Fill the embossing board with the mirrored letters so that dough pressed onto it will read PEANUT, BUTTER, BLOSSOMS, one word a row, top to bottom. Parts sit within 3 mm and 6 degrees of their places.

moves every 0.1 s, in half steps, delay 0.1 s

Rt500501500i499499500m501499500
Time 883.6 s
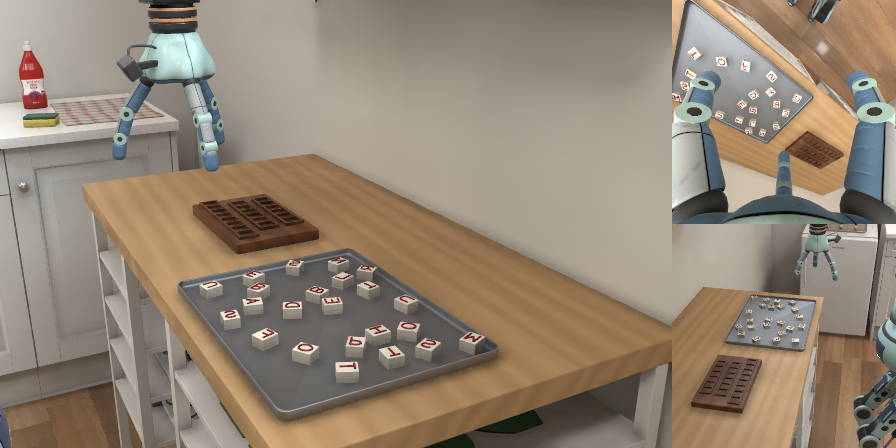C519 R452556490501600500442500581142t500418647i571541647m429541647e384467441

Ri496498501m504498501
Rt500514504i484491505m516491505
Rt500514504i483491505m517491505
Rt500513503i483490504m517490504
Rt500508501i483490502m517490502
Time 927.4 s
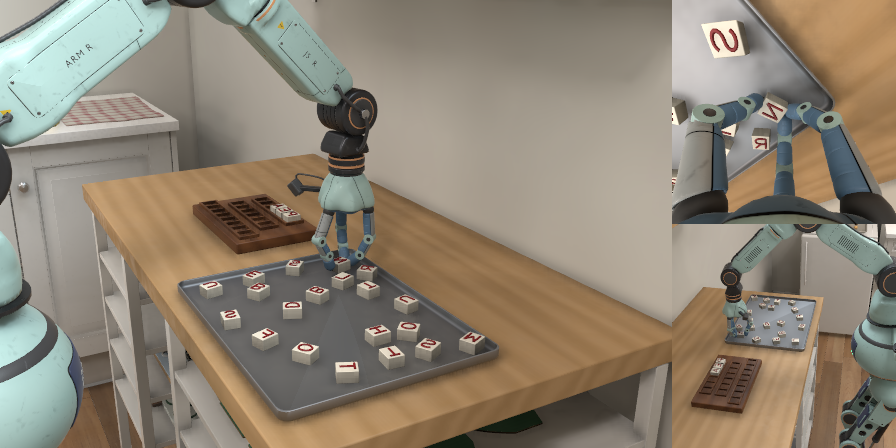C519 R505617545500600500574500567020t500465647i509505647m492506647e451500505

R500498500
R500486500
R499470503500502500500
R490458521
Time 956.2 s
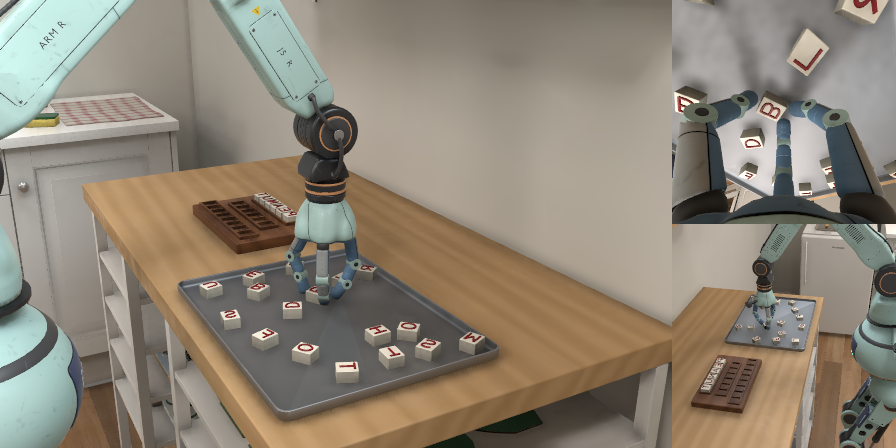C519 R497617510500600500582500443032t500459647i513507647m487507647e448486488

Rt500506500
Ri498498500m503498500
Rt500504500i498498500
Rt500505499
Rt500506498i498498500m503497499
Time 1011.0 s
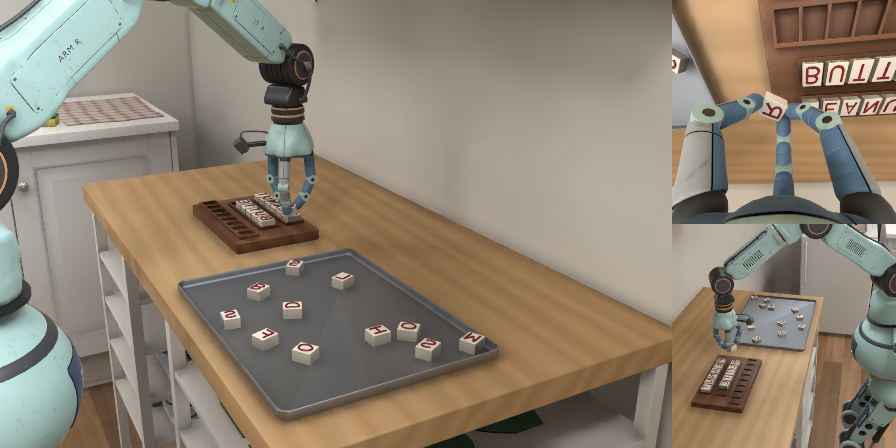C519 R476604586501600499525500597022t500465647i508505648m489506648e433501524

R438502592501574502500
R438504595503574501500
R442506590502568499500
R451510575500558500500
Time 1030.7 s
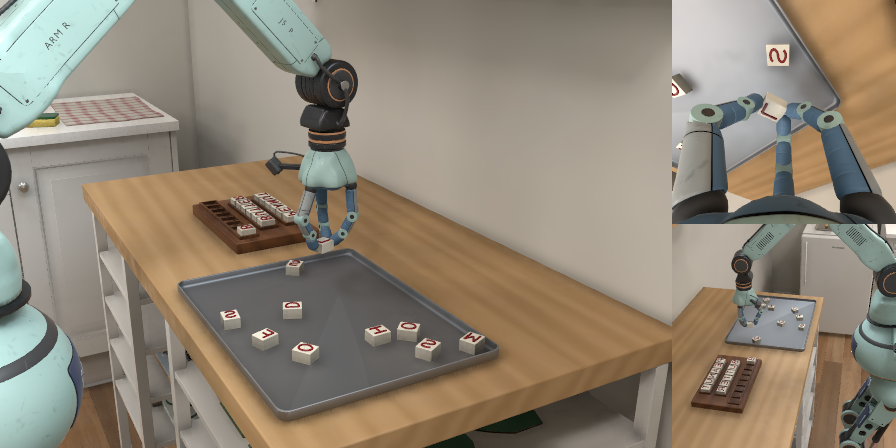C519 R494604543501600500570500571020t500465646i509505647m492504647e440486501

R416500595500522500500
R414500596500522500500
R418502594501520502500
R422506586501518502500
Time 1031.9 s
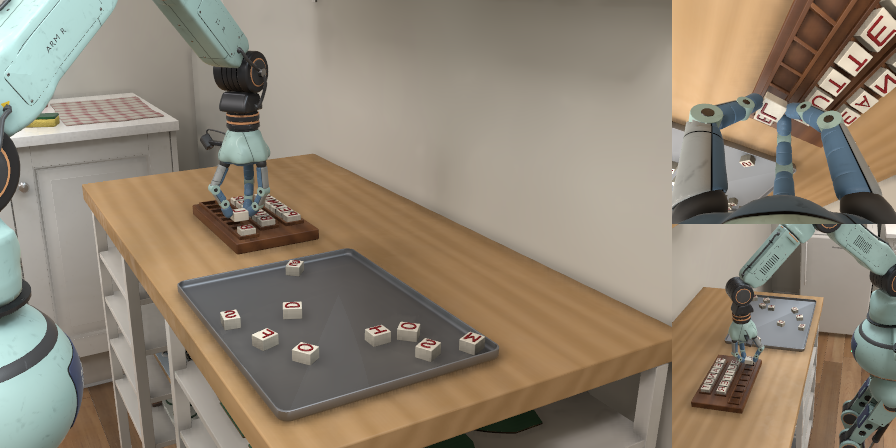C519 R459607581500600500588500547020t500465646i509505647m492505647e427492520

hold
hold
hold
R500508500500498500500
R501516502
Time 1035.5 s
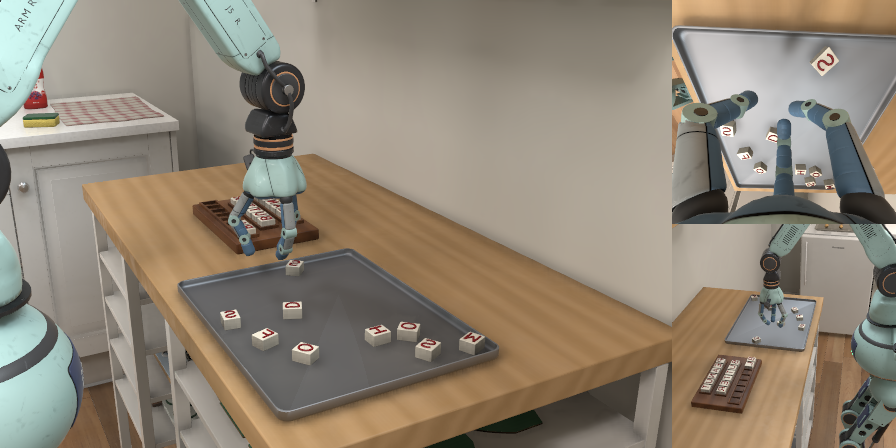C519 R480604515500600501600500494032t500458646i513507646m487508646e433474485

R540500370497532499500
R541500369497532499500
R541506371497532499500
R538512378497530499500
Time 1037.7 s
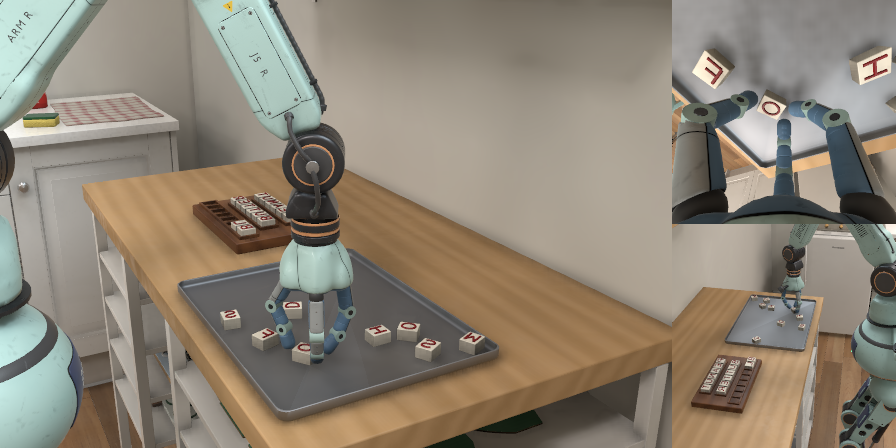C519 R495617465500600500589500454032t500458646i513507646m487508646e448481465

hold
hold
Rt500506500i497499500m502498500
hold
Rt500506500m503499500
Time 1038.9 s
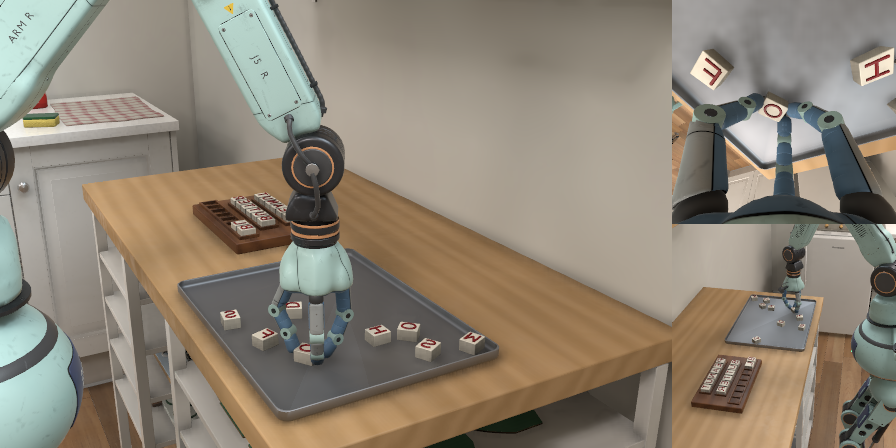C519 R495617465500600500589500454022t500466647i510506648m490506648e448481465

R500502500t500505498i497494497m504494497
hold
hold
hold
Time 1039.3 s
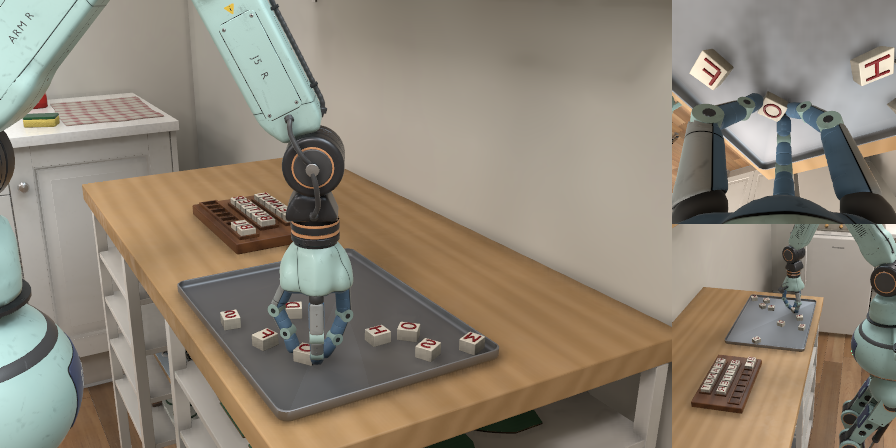C519 R495617465500600500589500454021t500465647i509505647m491505647e448481465

R500486500
R498470504
R492456522500496500500
R485452543500490500500
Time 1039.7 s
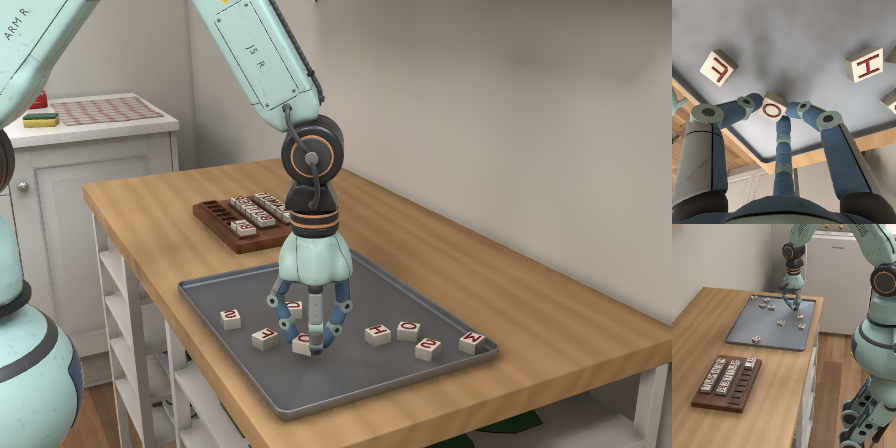C519 R495611467500600500589500455022t500465647i509505647m491505647e444477466

R478456569501484502500
R471466592501480502500
R466482610500474500500
R463496617500472500500
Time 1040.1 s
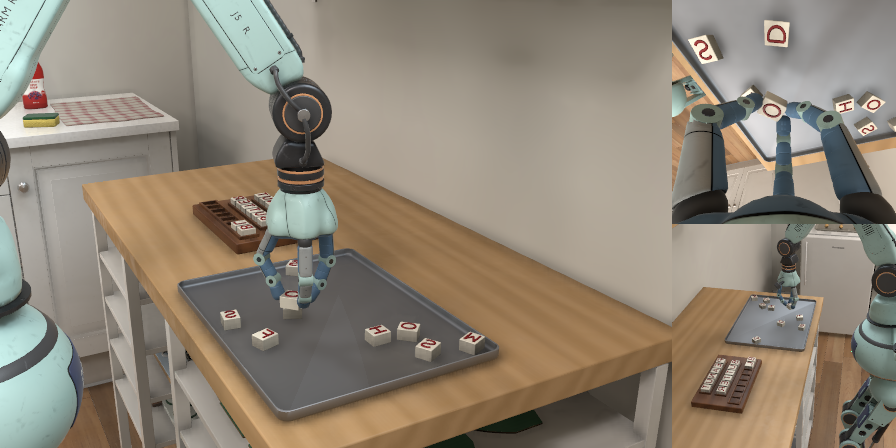C519 R488604487501600499595499469022t500465647i509505647m491505647e435473474

R462500622501472502500
R460500623501472502500
R462500625503472501500
R462502625503470501500
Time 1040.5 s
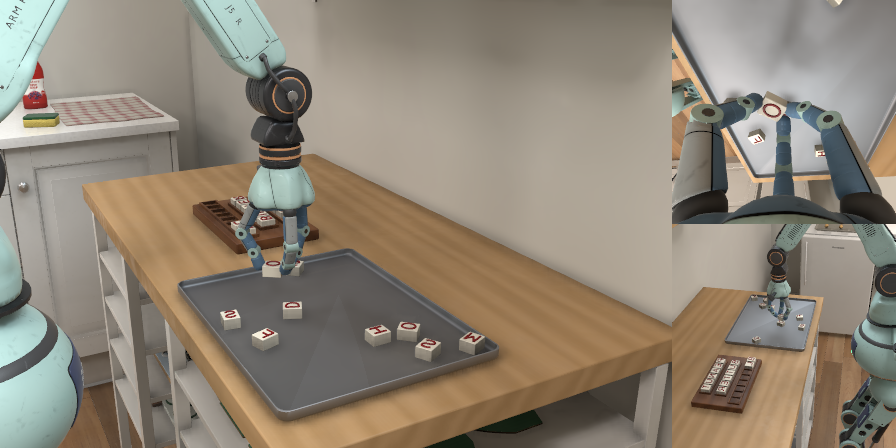C519 R480604513501600499600499490021t500465647i509505647m491505647e432474485

R462502625501470502500
R462500625501472502500
R460500626503472501500
R462502625503472501500
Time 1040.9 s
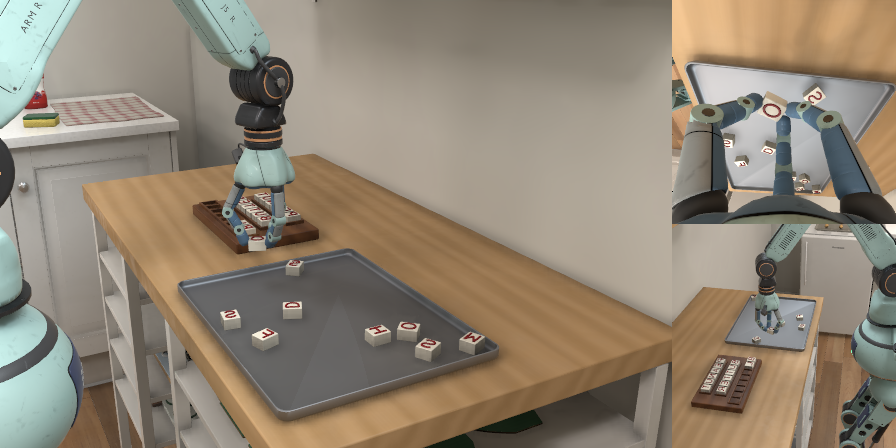C519 R471603541501600499599500512021t500465647i509505647m491505647e429478497

R462502625503470501500
R462502622501472502500
R462504622501472502500
R465508615503474501500
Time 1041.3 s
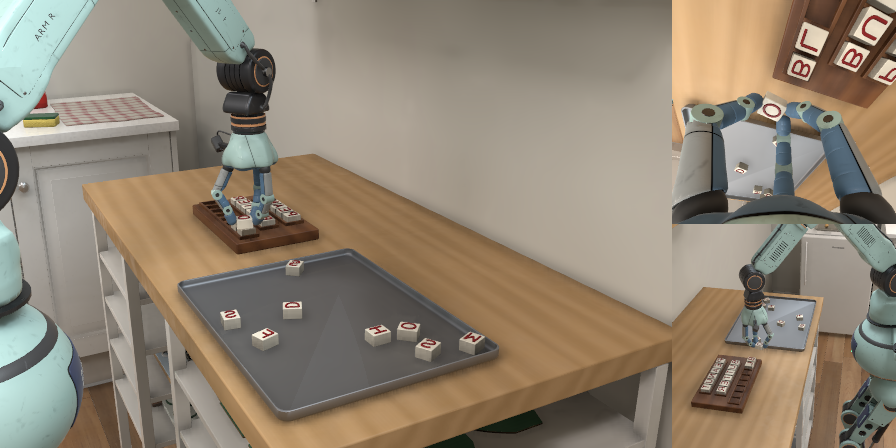C519 R463604565500600499595500531021t500465647i509505647m491505647e428483508

R470510598503478501500
R476510577503482501500
R484508553503488501500
R491506530503492501500
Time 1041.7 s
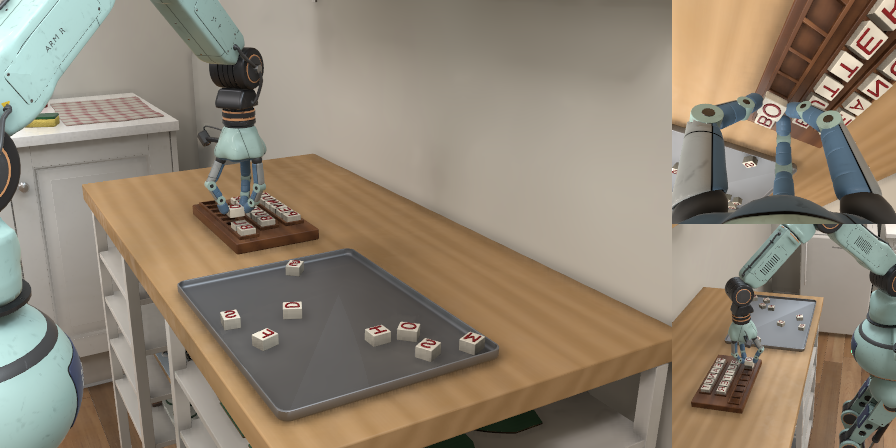C519 R457606585500600499589500546021t500465647i509505647m491505647e426492520

R497506514
R499508503
R500506500
hold
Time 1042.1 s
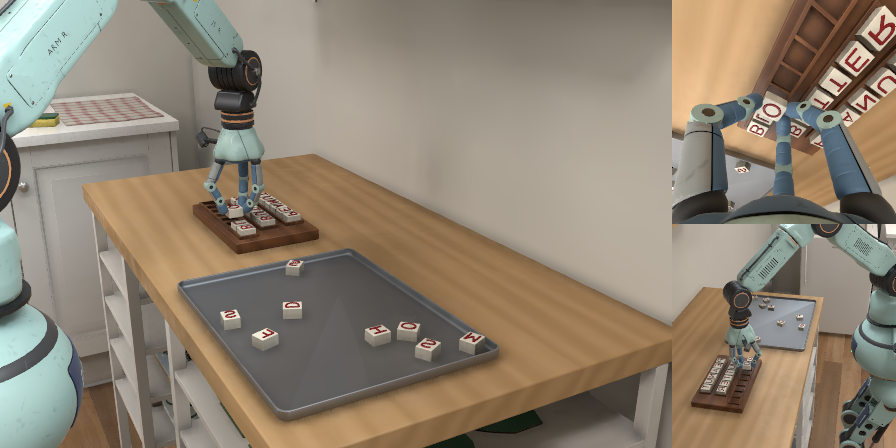C519 R456607588500600500588500548021t500465647i509505647m491505647e425494523

hold
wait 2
R503508501
R503514501
R501518502500502500500
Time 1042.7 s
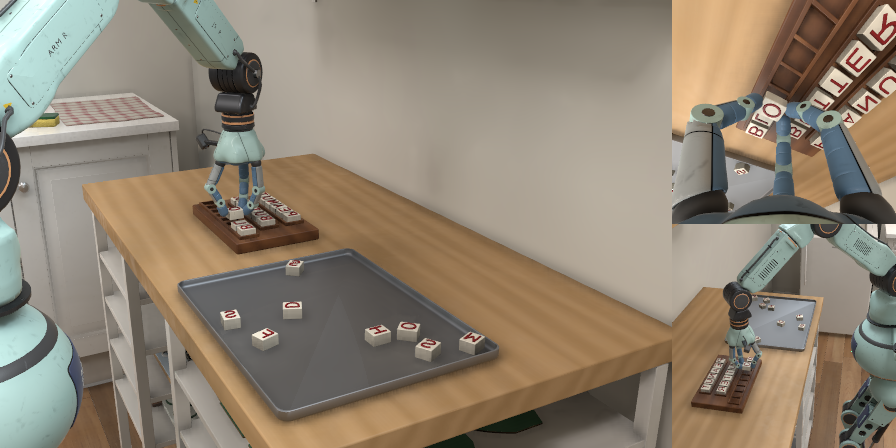C519 R456608588500600500588500548021t500465647i509505647m491505647e426495523

R501516502
R500514500
R500510500
hold
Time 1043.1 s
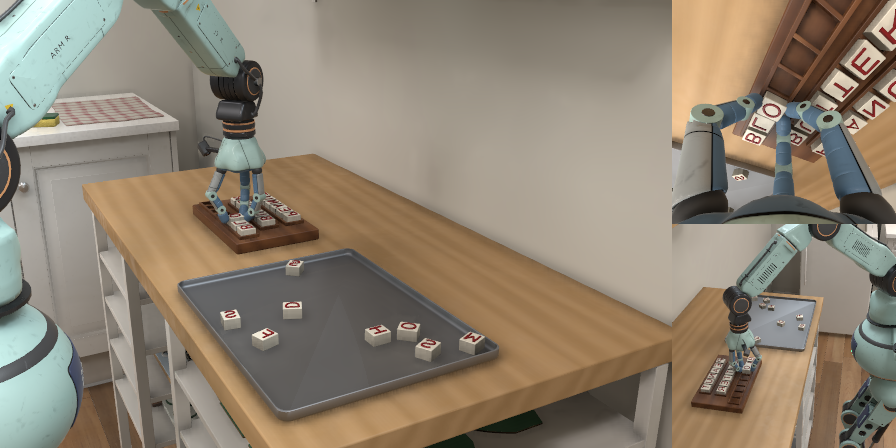C519 R456612588500600500588500547021t500464647i509504647m491504647e426496524

hold
hold
Rt500494500i503501500m497501500
hold
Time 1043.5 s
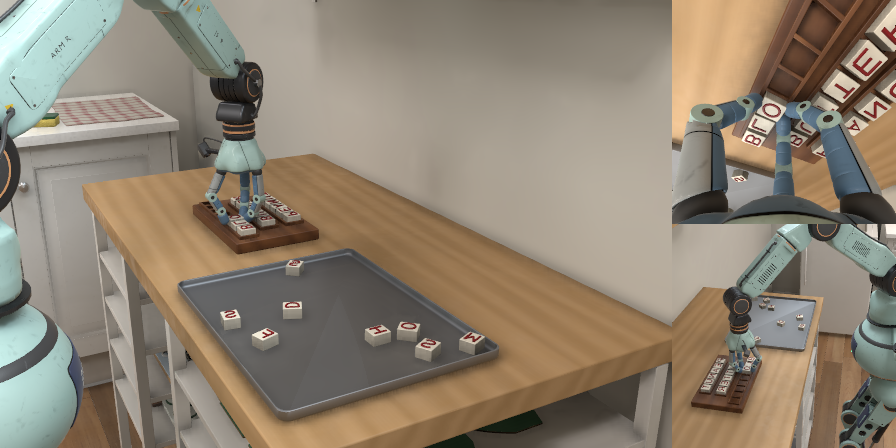C519 R456612588500600500588500547021t500464647i509504647m491504647e426497525

Rt500493500
Ri503502500m497502500
Rt500499500i502502500m498502500
Rt500501500i501502500
Rt500502500
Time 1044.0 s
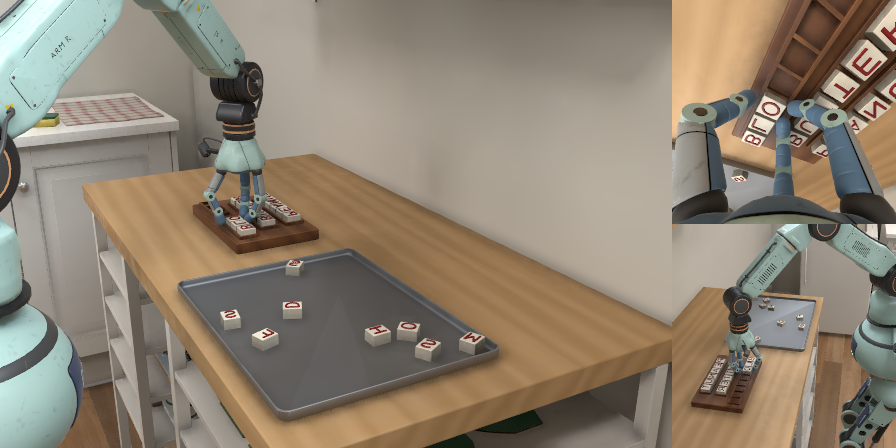C519 R456612588500600500588500547032t500458647i513507647m487507647e426497525

hold
hold
R502486499
R503470498
R503464479500510500500
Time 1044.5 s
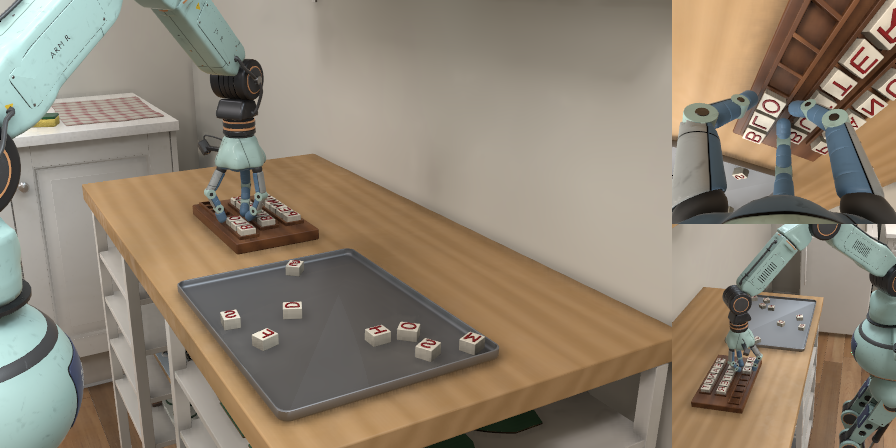C519 R457609588500600501588500547032t500459647i513507647m487507647e426495523

R504464455498524501500
R504478426498536501500
R506492403500546500500
R509498385499556498500
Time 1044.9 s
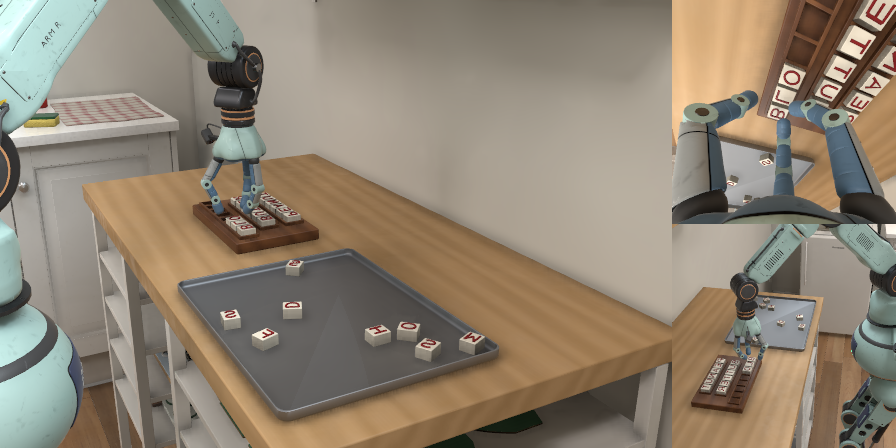C519 R457604575500600500596500527032t500459647i513507647m487507647e425488517

R511500374497562499500
R510500372498564501500
R509500370498564501500
R509500370497562499500
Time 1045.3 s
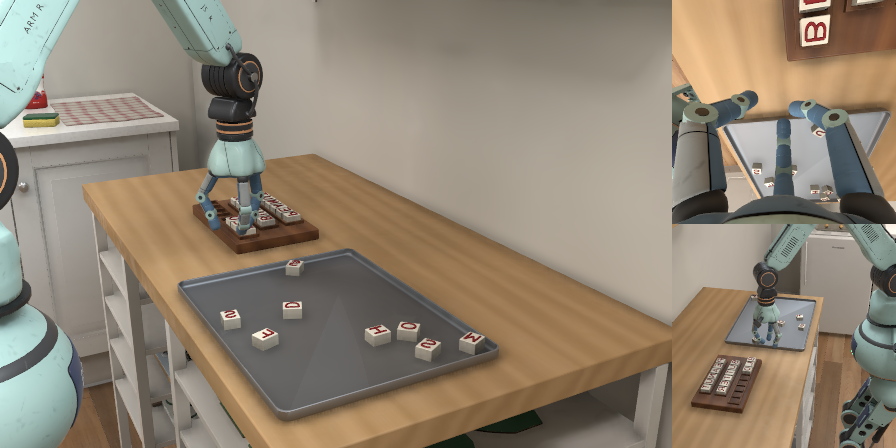C519 R460604544500600501597500474032t500459647i513507647m487507647e425476498

R510500372497564499500
R509500373498564501500
R509500370498564501500
R510504375497562499500
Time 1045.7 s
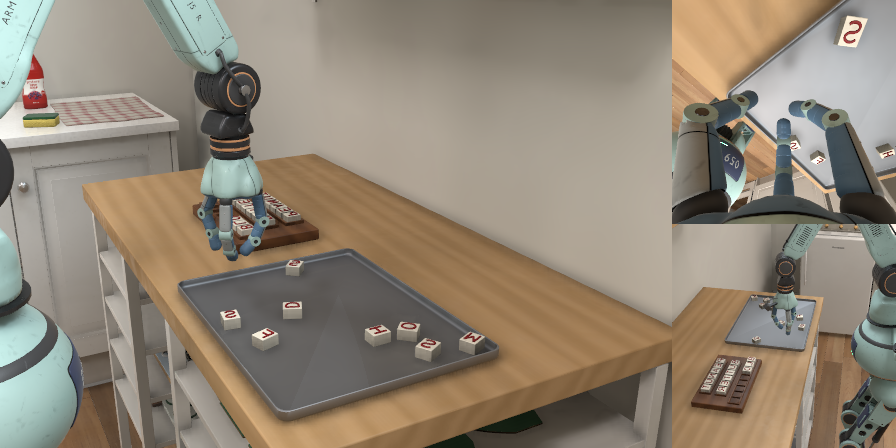C519 R462604515500600501573501431032t500459647i513507647m487507647e423469484

R508512380497558499500
R509520399497548499500
R507524419497540499500
R506524446497528499500
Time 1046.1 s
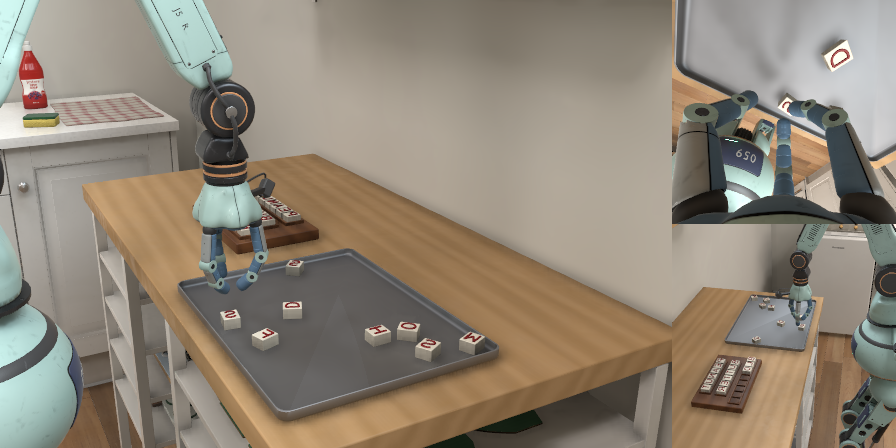C519 R464607494500600501544501410032t500459647i513507647m487507647e424468477

R504520469497516499500
R502516484
R501510494
R500506500
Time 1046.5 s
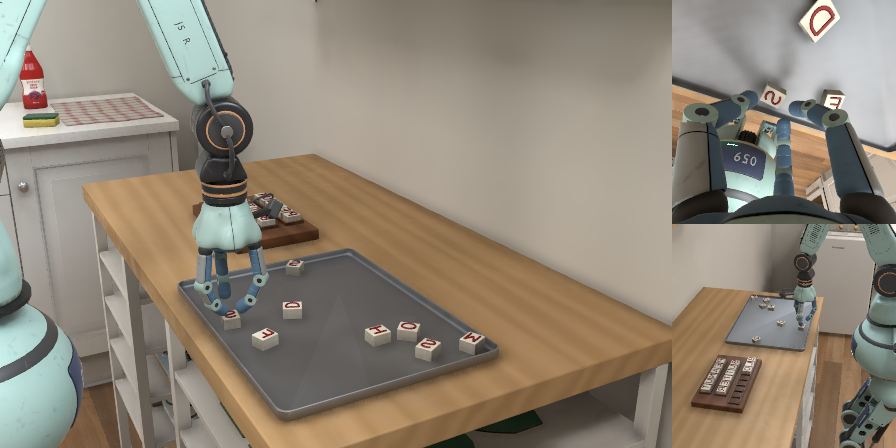C519 R465611488500600500534500406032t500459647i513507647m487507647e428470475

hold
R501500502
hold
hold
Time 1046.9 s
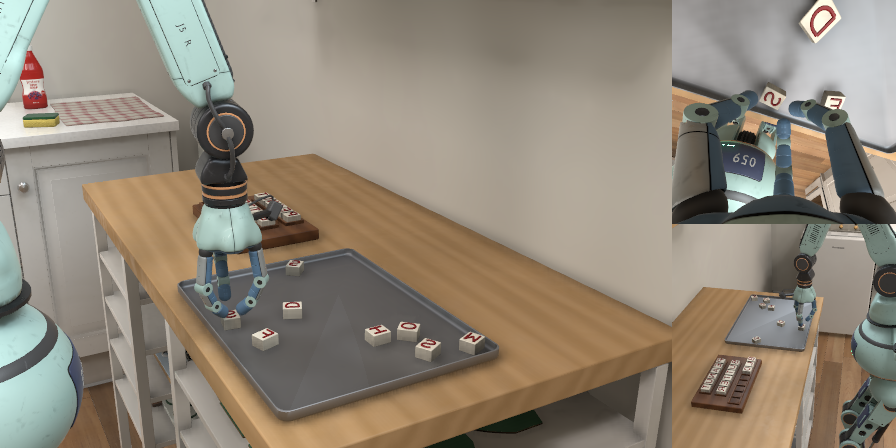C519 R465611488500600500534500406032t500459647i513507647m487507647e429470476

hold
R501510502
R502518503
R502522503
R501520502
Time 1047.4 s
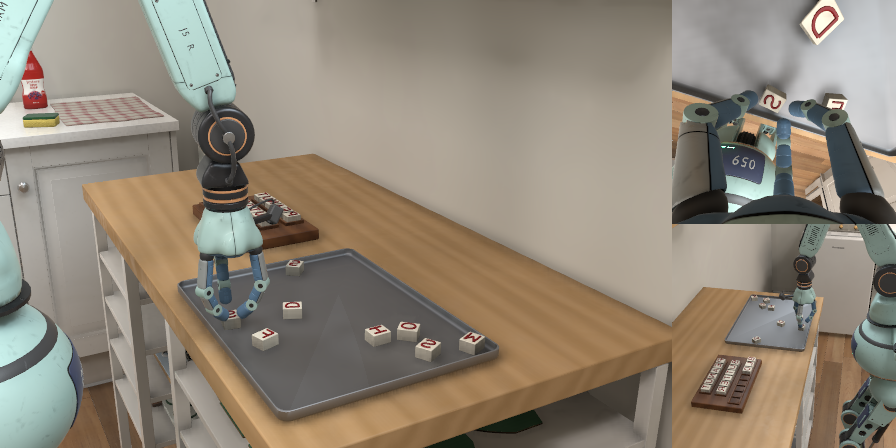C519 R465614488500600500535500406032t500459647i513507647m487507647e432472477

R499516498
R499510498
R500504500
hold
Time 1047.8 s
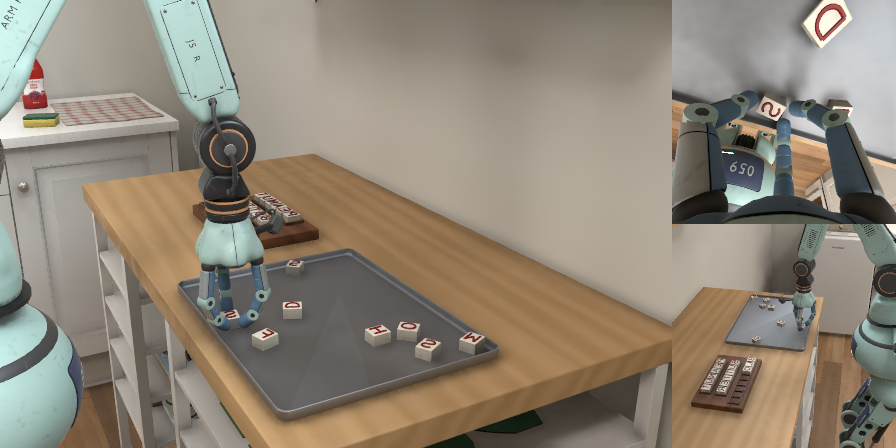C519 R465617488500600500534500406032t500459647i513507647m487507647e435473478

hold
hold
Rt500507500i497499500m503499500
hold
Rt500506500
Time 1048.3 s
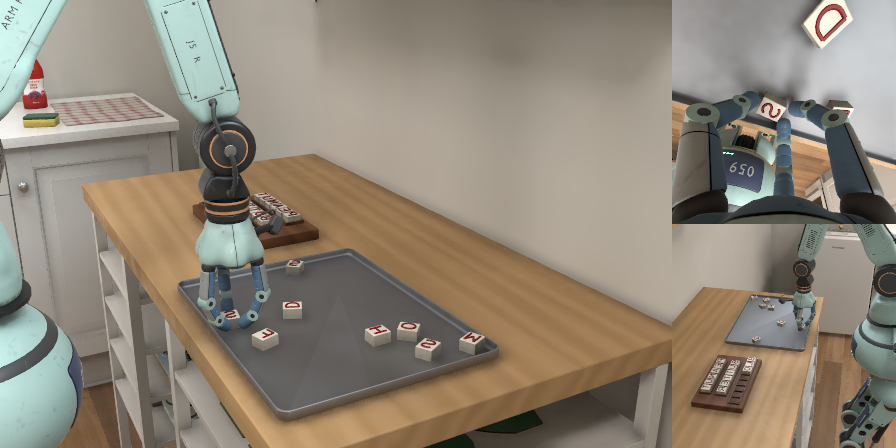C519 R465617488500600500535500406028t500462647i512507647m488507647e435473478

Ri497498500m503498500
Rt500504499
Rt500505499i497497500
Rt500506498i497496498m503497499
Rt500506498i496495497m504496498
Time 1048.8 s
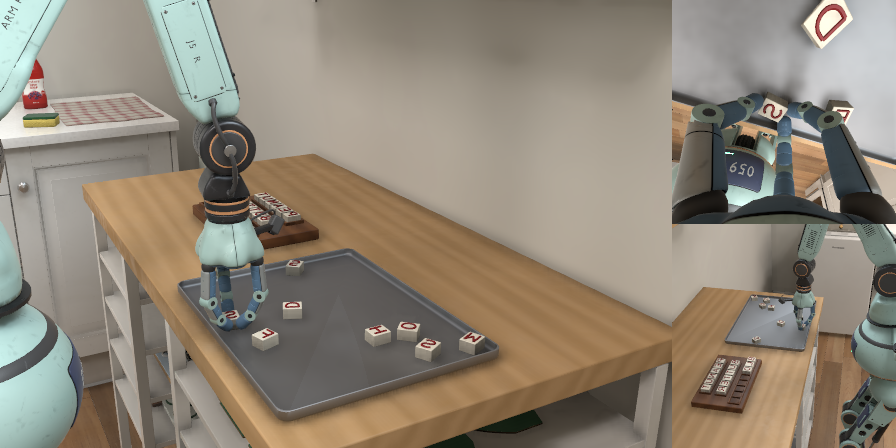C519 R465617488500600500535500406023t500465647i510506648m490506648e434473478

Rt500506498m504495497
Rt500507498i497494497
Ri497494497m503495497
hold
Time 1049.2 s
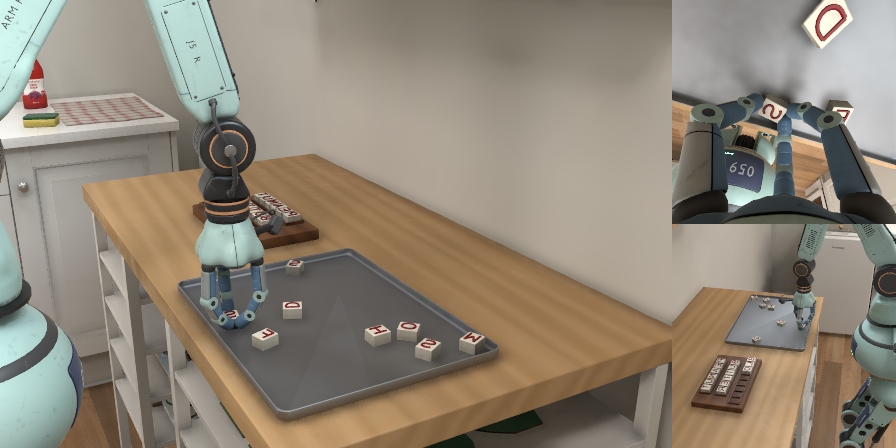C519 R465617488500600500535500406020t500465647i509505647m492505646e435473478

R500498500
R500486500
R499472503
R498458523500490500500
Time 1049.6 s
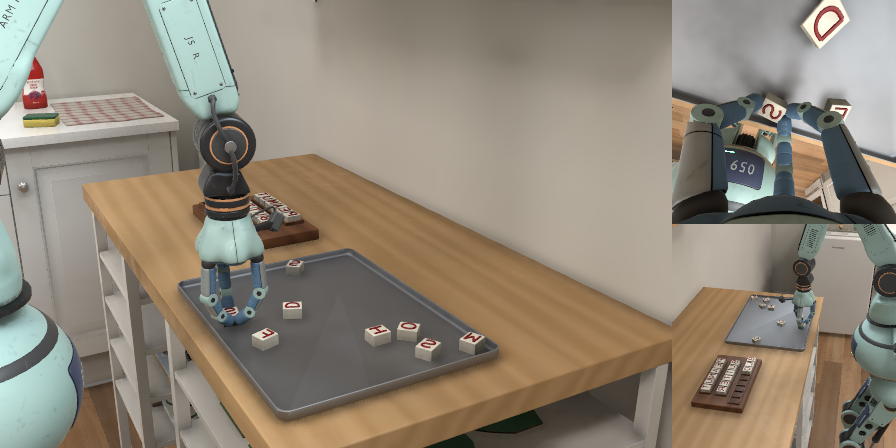C519 R465614489500600500535500406020t500465647i509505647m492505646e432471477

R494452549500476500500
R492456579500464500500
R490466602501452502500
R487480620501444502500
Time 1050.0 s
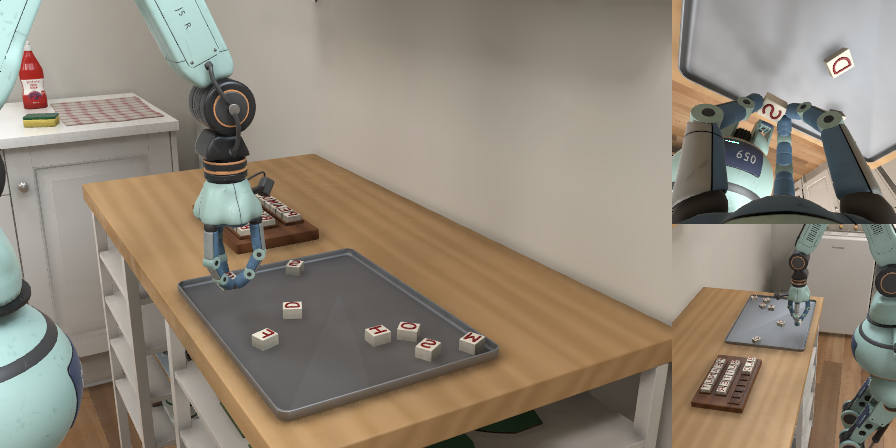C519 R463604505500600500558499419020t500465647i509505647m492505646e423468480

R486494633501438502500
R484500641501434502500
R486502640501434502500
R486502640503434501500
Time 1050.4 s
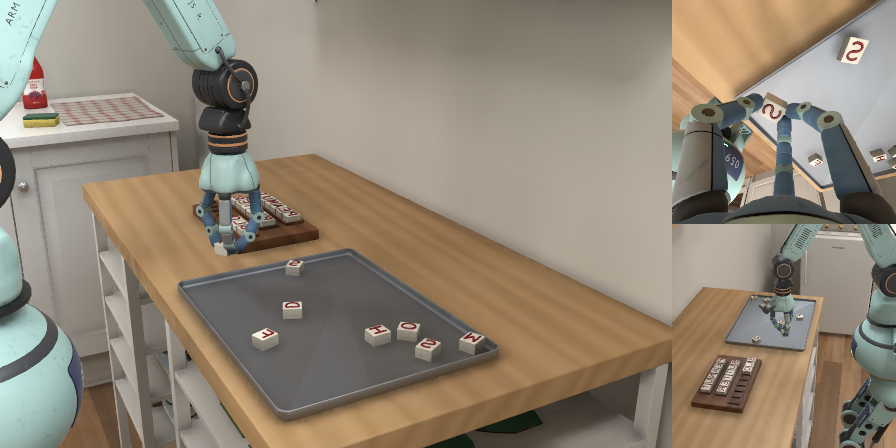C519 R460603531500600499586499450020t500465647i509505647m492505646e423471490

R485502638503436501500
R484502641504434502500
R484502641504434502500
R485504636503438501500
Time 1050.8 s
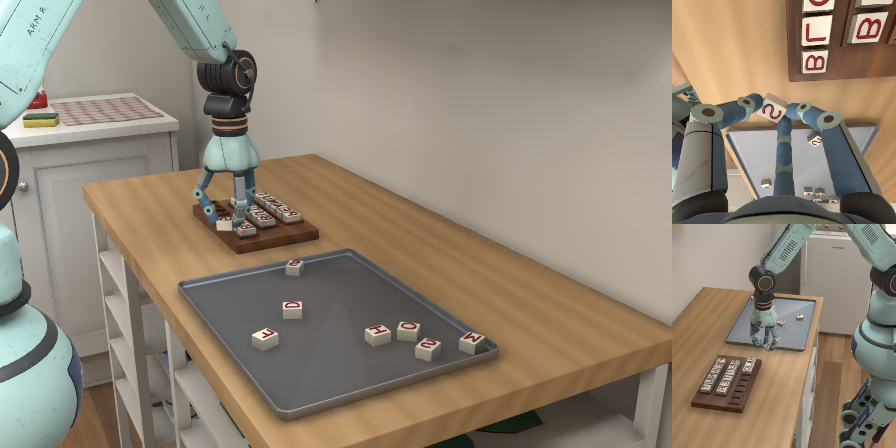C519 R456603565500600499600500503020t500465647i509505647m492505646e424482510

R485508628503440501500
R490512609501448502500
R492514584501460502500
R495510558503474501500
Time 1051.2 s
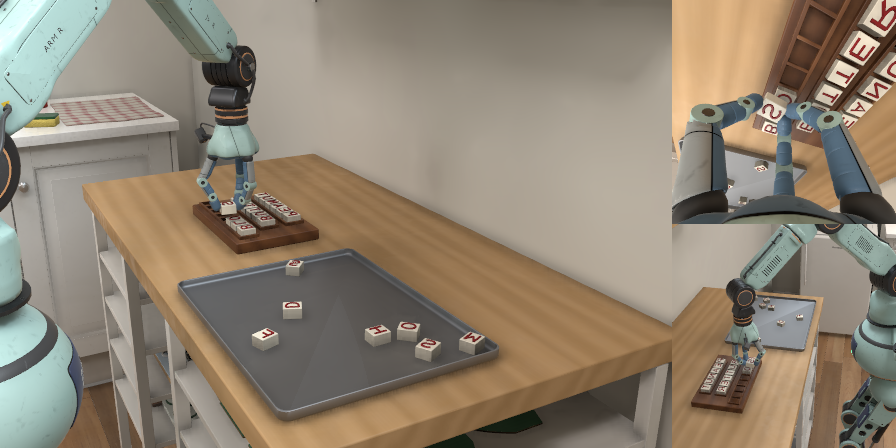C519 R453606589500600499591501541020t500465647i509505647m492505646e424494524

R497506535503484501500
R498506516502492499500
R500508504
R500506500
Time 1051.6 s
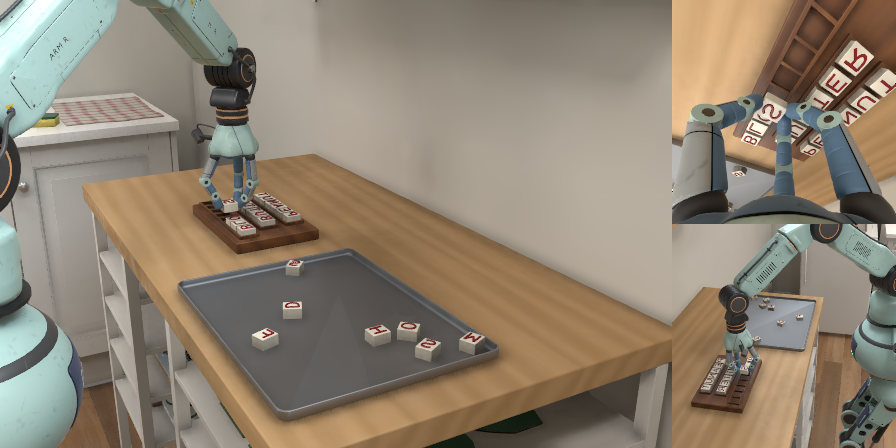C519 R452607594500600499588500548020t500465647i509505647m492505646e424497527

hold
hold
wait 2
R501508502500498500500
R499514503500496500500
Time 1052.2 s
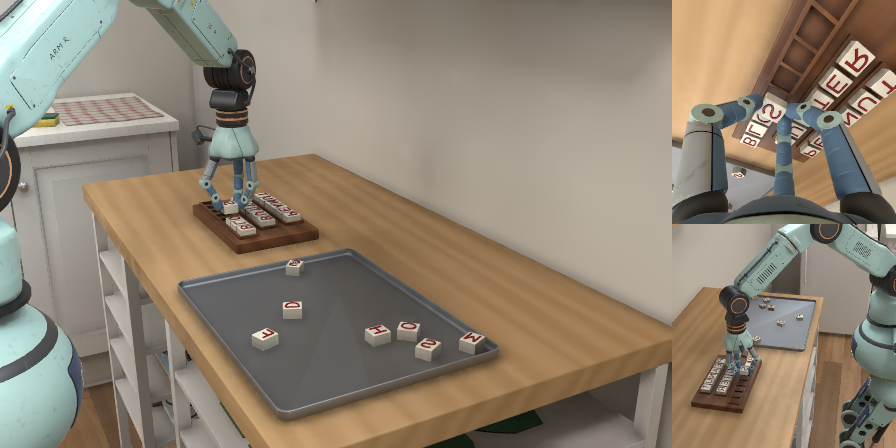C519 R452607594500600500588500548020t500465647i509505647m492505646e424498527

R498516501500496500500
R500516500
R500514500
R500510500
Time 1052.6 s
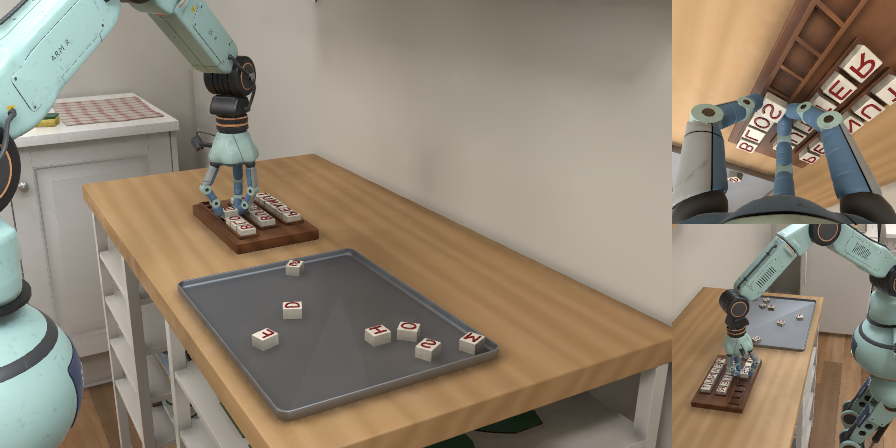C519 R452611594500600500587500550020t500465647i509505647m492505646e424500528

hold
hold
hold
Rt500494500i503501500m497501500
hold
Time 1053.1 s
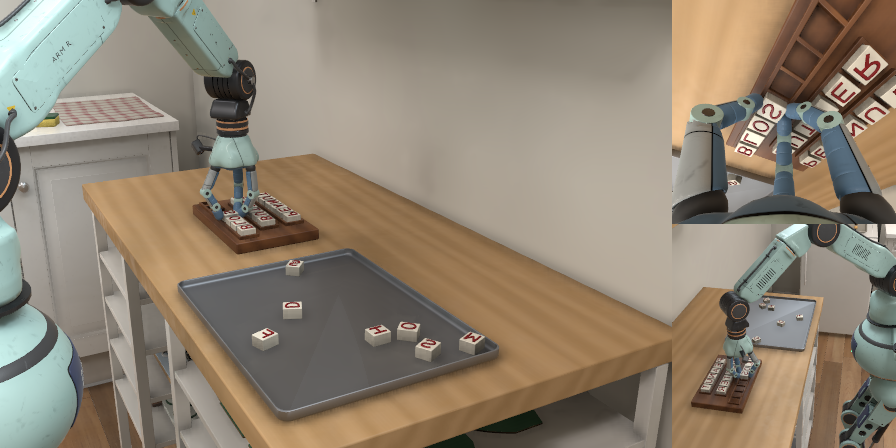C519 R452612594500600500587500550020t500465647i509505647m492505646e424500528

Rt500493500
Ri503502500m498502500
Rt500499500m497502500
Rt500501500
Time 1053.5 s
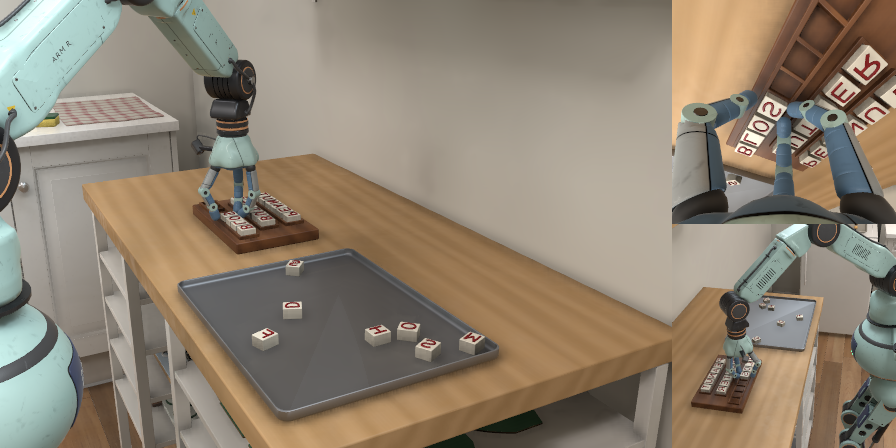C519 R452612594500600500587500550030t500458647i512507646m489507646e424500528

hold
hold
hold
R501486502
R504470500500502500500
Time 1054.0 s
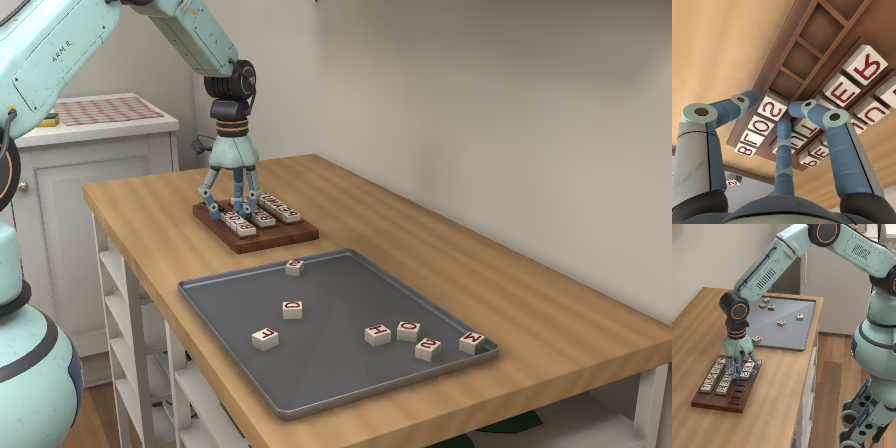C519 R452611594500600500587500550032t500459647i513508646m487508646e424500528

R514462481500512500500
R525464458500524500500
R540478433500540500500
R552494414500552500500
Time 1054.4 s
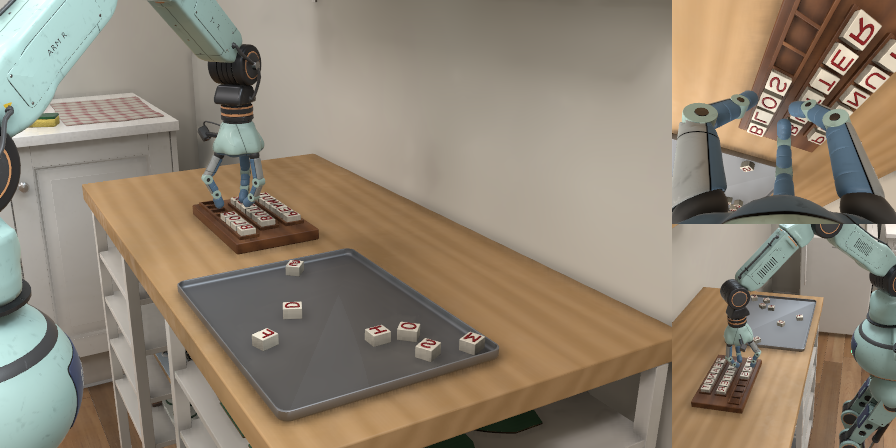C519 R456604588500600500592500538032t500459647i513508646m487508646e425495523

R561500396500562500500
R567498386498568501500
R568498385498568501500
R568500385497570499500
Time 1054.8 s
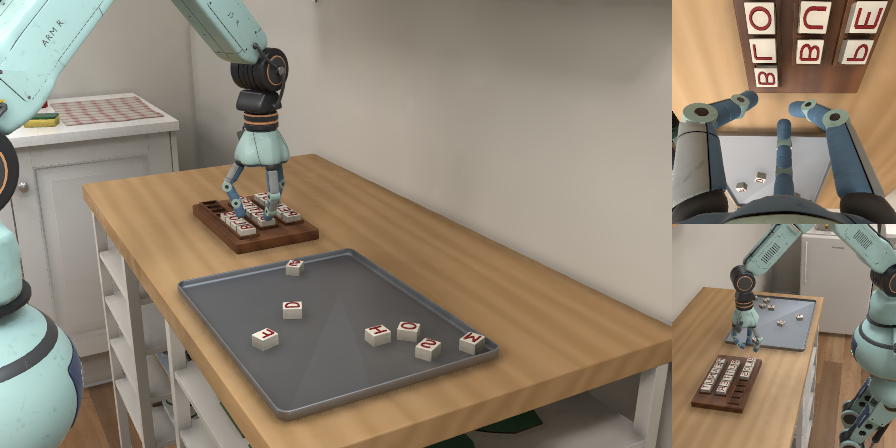C519 R471604565499600501600501491032t500459647i513508646m487508646e430487511

R568500385497570499500
R569500386499568498500
R570500383497570499500
R569500382497570499500
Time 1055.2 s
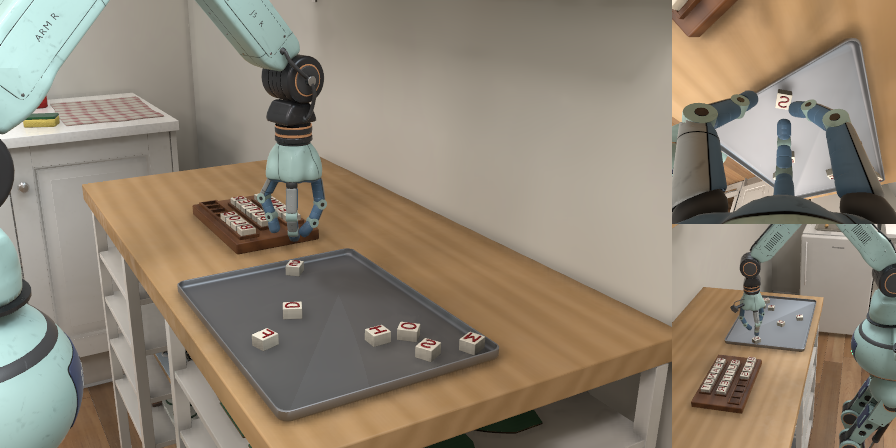C519 R486604539500600501580501441032t500459647i513508646m487508646e436483499

R567500386497568499500
R568500387497568499500
R569500386499568498500
R570502383499570498500
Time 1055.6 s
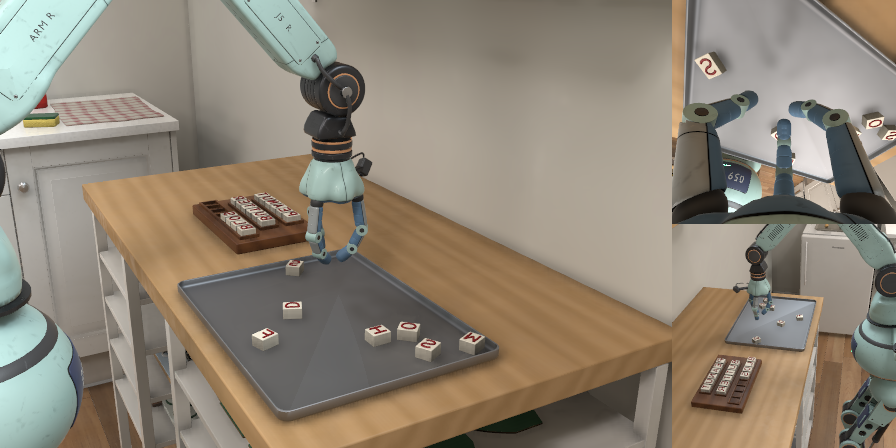C519 R503604510500600501533501406032t500459647i513508646m487508646e445482484

R570500383497570499500
R569500386497568499500
R568506387497568499500
R565512391497564499500
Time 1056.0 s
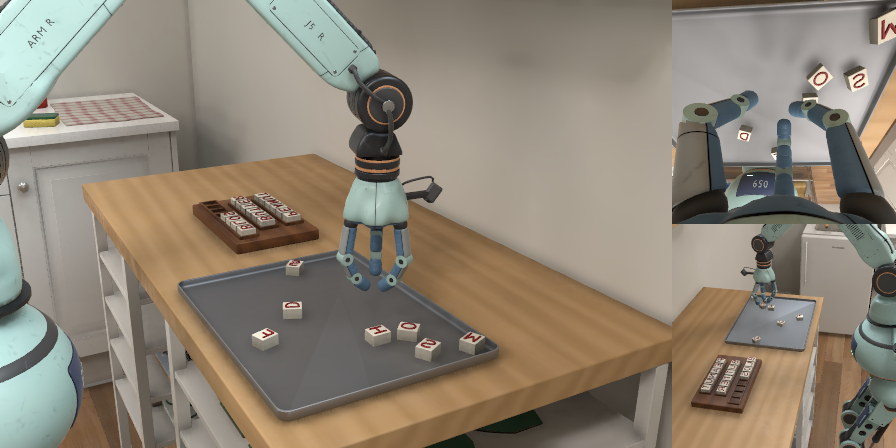C519 R519604484499600501480500402032t500459647i513508646m487508646e453486473

R556518409499554498500
R544524429499544498500
R529526453497530499500
R519522474497516499500
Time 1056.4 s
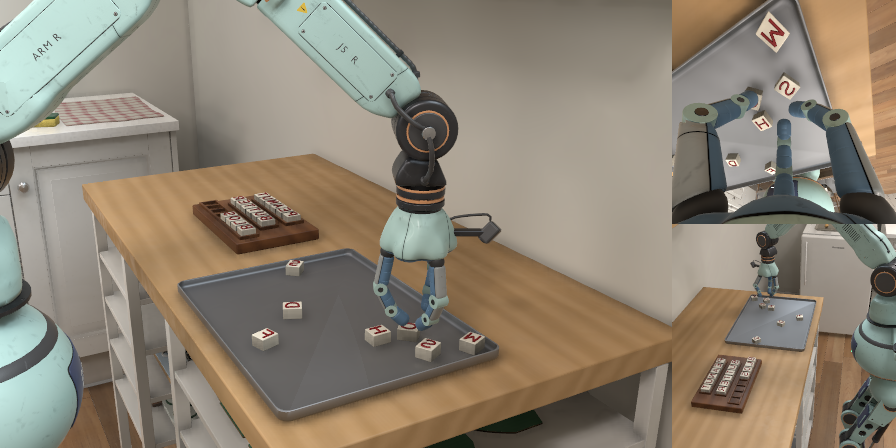C519 R529609468499600500448500415032t500459647i513508646m487508646e460493466

R509514487499506498500
R501508497
R498506501
R501502502500500500500
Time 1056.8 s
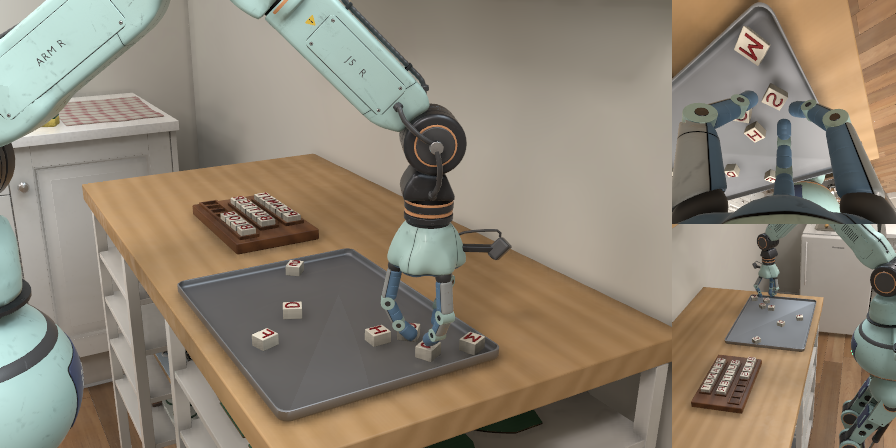C519 R530611466500600500446500416032t500459647i513508646m487508646e462494465

hold
R500500500
hold
hold
R499510498
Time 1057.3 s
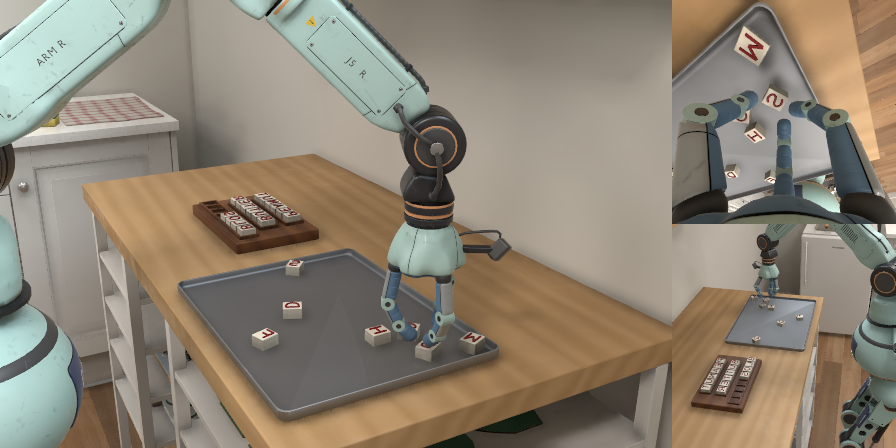C519 R530611466500600500445500416032t500459647i513508646m487508646e462494465

R500520496500502500500
R500522496
R499518498
R500514500
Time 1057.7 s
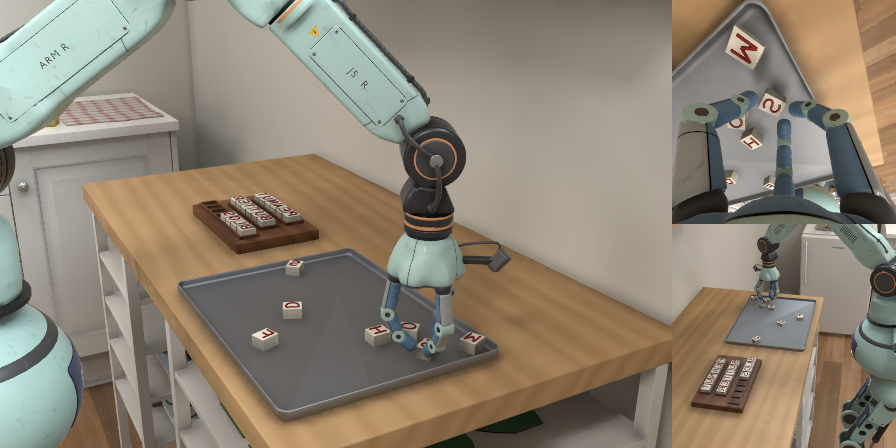C519 R530615466500600500445500417032t500459647i513508646m487508646e463496465

R500512500
hold
hold
hold
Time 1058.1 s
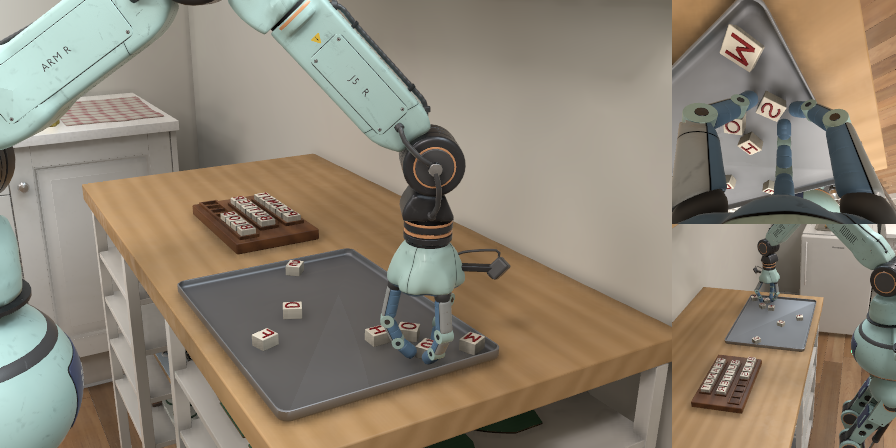C519 R529617466500600500445500417032t500459647i513508646m487508646e464497465

Rt500506500i497498500m502498500
hold
Rt500506500m503499500
Ri497498500m503499500
Rt500504500
Rt500506499m502498500
